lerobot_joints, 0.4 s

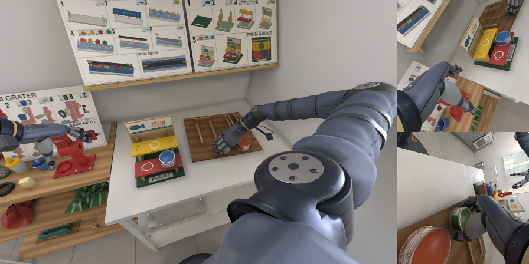R joints 59 100 -95 97 148 -48 -140, 354 -486 31, 42 0 -91, 0 100 0, 74, tips 15 3 124, 21 91 126, 4 91 125, -13 92 121, -27 92 108. L joints 80 23 -68 78 88 -70 -18, 607 17 213, 0 0 -100, -37 93 0, 96, tips 15 12 123, 21 -106 124, 4 -106 125, -13 -107 122, -28 -104 102. Torso joints 738. Base. Head -45 44. Camera 108 -58 593, 51 -51 -70, -71 -71 0
{"right_j1.pos": 58.6, "right_j2.pos": 100.1, "right_j3.pos": -94.9, "right_j4.pos": 96.8, "right_j5.pos": 148.4, "right_j6.pos": -48.3, "right_j7.pos": -140.2, "right_grip.pos": 77, "right_thumb_x.pos": 15.0, "right_thumb_y.pos": 2.7, "right_thumb_z.pos": 124.3, "right_index_x.pos": 21.2, "right_index_y.pos": 91.2, "right_index_z.pos": 125.6, "right_middle_x.pos": 3.9, "right_middle_y.pos": 91.3, "right_middle_z.pos": 125.2, "right_ring_x.pos": -13.0, "right_ring_y.pos": 91.9, "right_ring_z.pos": 121.5, "right_little_x.pos": -27.0, "right_little_y.pos": 92.0, "right_little_z.pos": 108.2, "left_j1.pos": 79.8, "left_j2.pos": 23.3, "left_j3.pos": -67.8, "left_j4.pos": 77.6, "left_j5.pos": 87.5, "left_j6.pos": -70.0, "left_j7.pos": -17.9, "left_grip.pos": 100, "left_thumb_x.pos": 15.1, "left_thumb_y.pos": 12.0, "left_thumb_z.pos": 123.1, "left_index_x.pos": 21.1, "left_index_y.pos": -105.7, "left_index_z.pos": 124.2, "left_middle_x.pos": 4.0, "left_middle_y.pos": -106.2, "left_middle_z.pos": 125.3, "left_ring_x.pos": -12.5, "left_ring_y.pos": -106.9, "left_ring_z.pos": 121.5, "left_little_x.pos": -28.1, "left_little_y.pos": -104.4, "left_little_z.pos": 102.2, "t1.pos": 737.9, "forward.pos": 0.0, "left.pos": 0.0, "turn_left.pos": 0.0, "pan.pos": -45.1, "tilt.pos": 44.1}

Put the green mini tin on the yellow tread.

{"right_j1.pos": 58.6, "right_j2.pos": 100.1, "right_j3.pos": -94.9, "right_j4.pos": 96.8, "right_j5.pos": 148.4, "right_j6.pos": -48.2, "right_j7.pos": -140.3, "right_grip.pos": 64, "right_thumb_x.pos": 15.0, "right_thumb_y.pos": 8.7, "right_thumb_z.pos": 124.3, "right_index_x.pos": 21.2, "right_index_y.pos": 82.2, "right_index_z.pos": 125.6, "right_middle_x.pos": 3.9, "right_middle_y.pos": 86.3, "right_middle_z.pos": 125.2, "right_ring_x.pos": -12.0, "right_ring_y.pos": 86.9, "right_ring_z.pos": 121.5, "right_little_x.pos": -27.0, "right_little_y.pos": 87.0, "right_little_z.pos": 109.2, "left_j1.pos": 79.8, "left_j2.pos": 23.3, "left_j3.pos": -67.8, "left_j4.pos": 77.6, "left_j5.pos": 87.5, "left_j6.pos": -70.0, "left_j7.pos": -17.9, "left_grip.pos": 100, "left_thumb_x.pos": 15.1, "left_thumb_y.pos": 12.0, "left_thumb_z.pos": 123.1, "left_index_x.pos": 21.1, "left_index_y.pos": -105.7, "left_index_z.pos": 124.2, "left_middle_x.pos": 4.0, "left_middle_y.pos": -106.2, "left_middle_z.pos": 125.3, "left_ring_x.pos": -12.5, "left_ring_y.pos": -106.9, "left_ring_z.pos": 121.5, "left_little_x.pos": -28.1, "left_little_y.pos": -104.4, "left_little_z.pos": 102.2, "t1.pos": 737.9, "forward.pos": 0.0, "left.pos": 0.0, "turn_left.pos": 0.0, "pan.pos": -45.1, "tilt.pos": 44.1}
